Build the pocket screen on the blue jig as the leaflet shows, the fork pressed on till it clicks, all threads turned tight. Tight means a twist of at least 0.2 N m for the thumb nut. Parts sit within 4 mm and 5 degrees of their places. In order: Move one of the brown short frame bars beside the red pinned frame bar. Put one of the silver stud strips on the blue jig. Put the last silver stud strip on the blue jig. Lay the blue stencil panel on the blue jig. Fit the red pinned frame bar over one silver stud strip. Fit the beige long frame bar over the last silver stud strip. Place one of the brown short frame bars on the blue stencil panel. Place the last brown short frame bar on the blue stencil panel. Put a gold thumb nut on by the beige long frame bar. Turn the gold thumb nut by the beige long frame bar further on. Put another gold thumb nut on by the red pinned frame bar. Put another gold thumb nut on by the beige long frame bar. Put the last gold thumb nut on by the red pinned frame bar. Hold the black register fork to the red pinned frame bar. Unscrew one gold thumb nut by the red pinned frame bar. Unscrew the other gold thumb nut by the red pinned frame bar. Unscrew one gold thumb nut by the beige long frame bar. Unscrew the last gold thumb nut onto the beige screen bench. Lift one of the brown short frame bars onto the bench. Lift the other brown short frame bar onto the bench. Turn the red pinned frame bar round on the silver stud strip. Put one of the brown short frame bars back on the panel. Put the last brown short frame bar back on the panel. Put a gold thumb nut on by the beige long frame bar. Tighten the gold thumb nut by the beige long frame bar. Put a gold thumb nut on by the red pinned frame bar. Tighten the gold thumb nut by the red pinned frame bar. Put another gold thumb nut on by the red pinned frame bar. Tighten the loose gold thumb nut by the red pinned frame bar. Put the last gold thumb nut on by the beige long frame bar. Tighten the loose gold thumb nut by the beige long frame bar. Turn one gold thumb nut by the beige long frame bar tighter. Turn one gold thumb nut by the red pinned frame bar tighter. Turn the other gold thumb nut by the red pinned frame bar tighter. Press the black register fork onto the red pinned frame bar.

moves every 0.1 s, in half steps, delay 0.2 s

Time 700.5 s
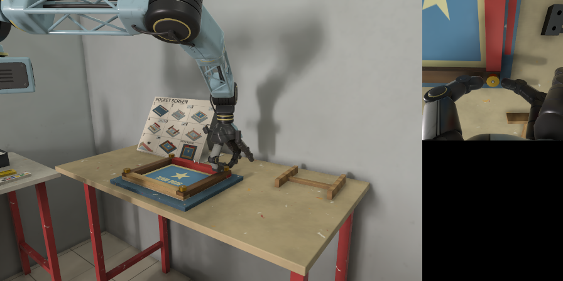C514 R511594521500600500565500576033t500470658i530624657m500527660r470624657e482470424

hold
Rt500503500m500497500
Rt500505500m500495500
hold
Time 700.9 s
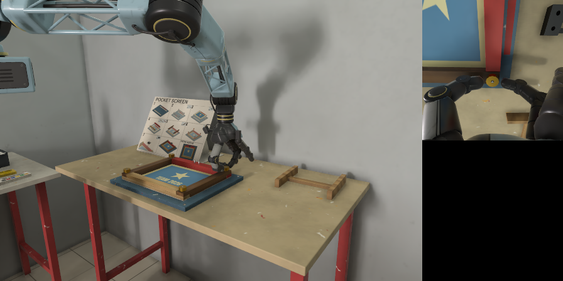C514 R511594521500600500565500576033t500470658i530624657m500527660r470624657e482470424

Rt500504500m500495500
Rt500503500m500495500
Rt500503500m500495500
Rt500503500m500501500
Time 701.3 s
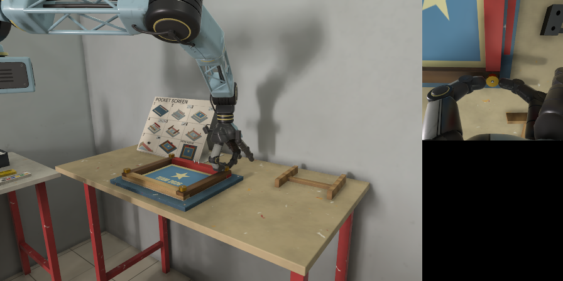C514 R511594521500600500565500576022t500476658i530624657m500520660r470624657e482470424

Rt500501499m500496498
Rt500508495i500495504m500484492r500495505
Rt500514491i500493506m500474484r500493506
Rt500516490i500493506m500472482r500493506
Rt500517491i500492506m500471482r500492506
Ri500492506r500492506
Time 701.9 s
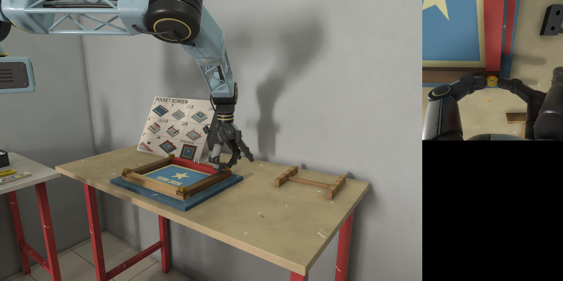C514 R511594521500600500565500576018t500478657i530621660m500519660r470621660e482470424

Ri500492506r500492506
Ri500492505r500492505
R498500500500502500500t500517490i500492505r500492505
R498500500500516500500i500493504r500492505
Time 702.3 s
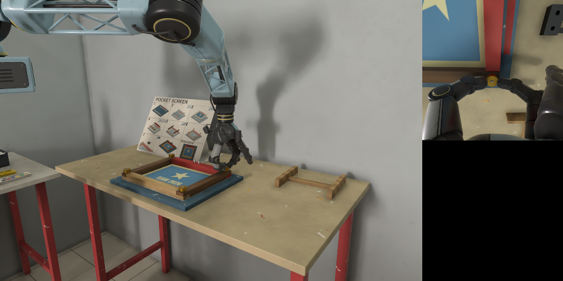C514 R511594521500600500565500576017t500478657i530612667m500518660r470612667e482469424

R498502500500532500500i500492504r500492504
R498502500500544500500
R498502502500546500500i500494503r500496502
R498502502500548500500i500494503m500471481r500495502
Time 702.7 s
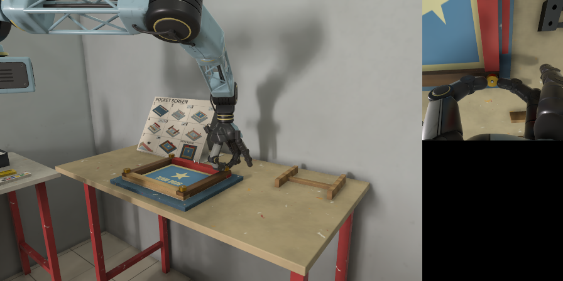C514 R511594521500600500576500565017t500478657i530601673m500519660r470601674e482469424

R498502502500548500500
R498502502500546500500e500506500
R498502502500546498500
R498502502500546498500
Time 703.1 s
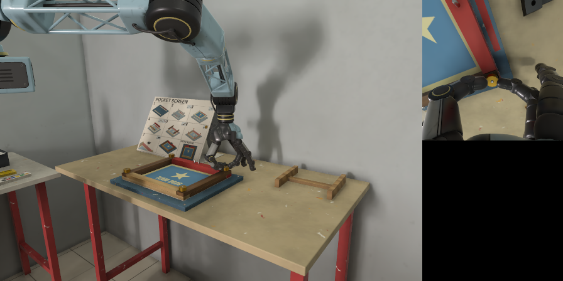C514 R511594521500600500591500541017t500478657i530596676m500518660r470596676e482469424

R498502502500546500500
R500500502500546500500
R500500502500546500500
R500502502500546500500e500508500
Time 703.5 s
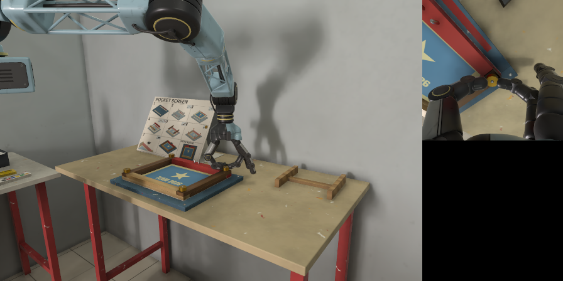C514 R511594521500600500600500510017t500478657i530595677m500519660r470595676e482469424

R500502502500548500500
R500500500500548498500
R500500502500546498500
R500502502500546500500
